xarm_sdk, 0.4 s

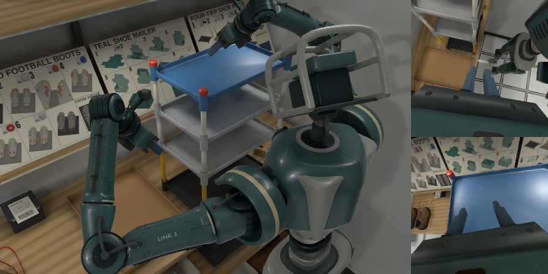R 455 -72 652, 68 10 -73, 14 -99 0, 60. L 331 266 515, 4 -55 -83, -100 0 -4, 18. Base. Camera -338 674 1127, 60 -52 -60, -66 -75 -1
right.set_servo_cartesian([454.7, -71.9, 651.5, -180.0, -43.5, 8.0])
right.set_gripper_position(463)
left.set_servo_cartesian([331.0, 266.4, 514.9, -176.9, -33.4, -91.7])
left.set_gripper_position(141)
base.move(0.0, 0.0, 0.0)

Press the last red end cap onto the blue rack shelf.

right.set_servo_cartesian([394.8, -119.8, 660.2, -179.5, -43.2, 8.2])
left.set_servo_cartesian([331.0, 266.6, 514.6, -176.9, -33.4, -91.7])
base.move(0.1, 0.0, 0.0)
